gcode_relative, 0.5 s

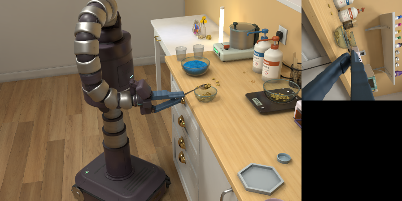R 542 -123 58, 77 64 0, 8 -10 99, 3. Camera 1255 -1300 831, -52 69 -50, 82 57 -5

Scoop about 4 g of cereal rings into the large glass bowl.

G91 G1 X16.4 Y8.1 Z5.0 A-0.4 B-0.5 C-0.7 S0.0
